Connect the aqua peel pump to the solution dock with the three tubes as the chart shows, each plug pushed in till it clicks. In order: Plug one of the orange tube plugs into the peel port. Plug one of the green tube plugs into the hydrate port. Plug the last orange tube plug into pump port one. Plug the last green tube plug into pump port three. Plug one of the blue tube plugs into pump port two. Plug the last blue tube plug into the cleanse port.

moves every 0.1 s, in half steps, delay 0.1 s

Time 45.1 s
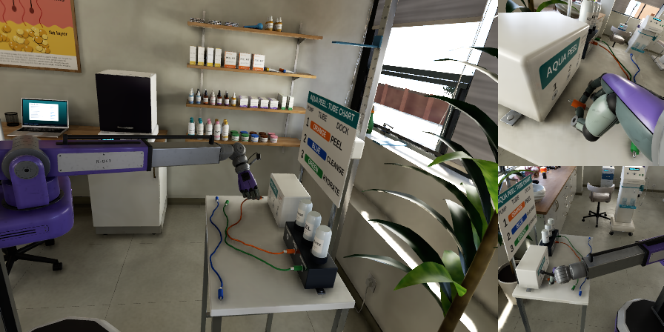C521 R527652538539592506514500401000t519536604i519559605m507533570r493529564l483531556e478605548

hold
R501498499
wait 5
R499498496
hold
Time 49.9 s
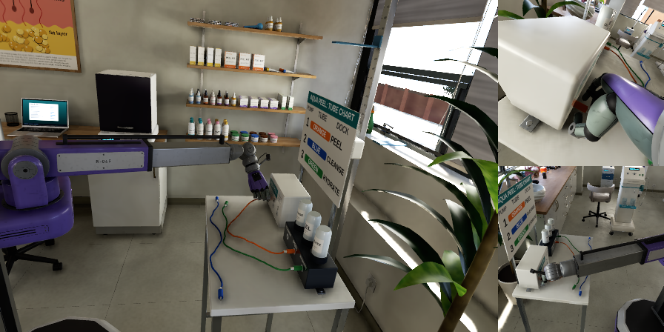C521 R536651539534594507521500402011t517526604i518569605m506535583r491530572l482531566e488604548

R484464496500498500500m500501503r500501503
R474464492500488500500
R462476488501474499500r500500502l500501502
R453490485501466499500
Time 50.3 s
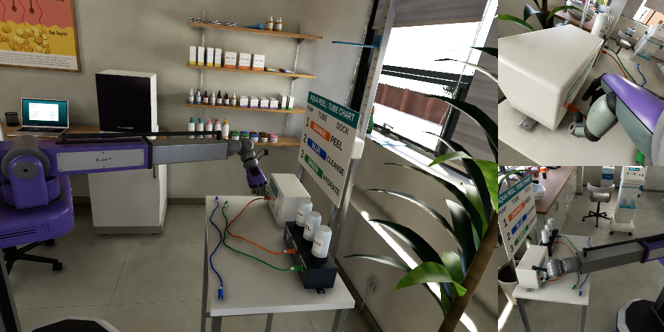C521 R533645538534594508524500403010t518527604i518569605m506536586r492532576l482532569e485599547

R450498485500462497500
R452500484500462497500
R450500482501462499500
R449498484503462497500
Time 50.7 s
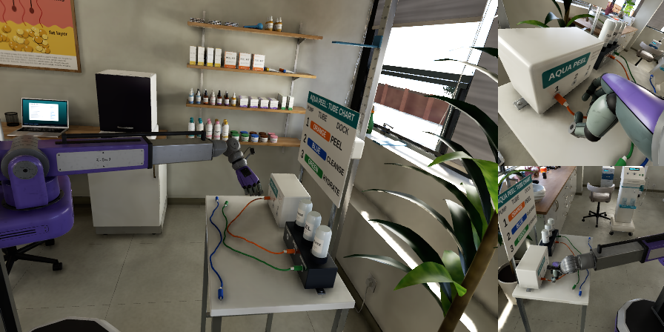C521 R523645536532593517548500413010t517527604i518569605m506536587r492532578l481532571e469598537

R450498485503462497500
R450498482501462499500
R452498481503462500500
R452500484503462500500
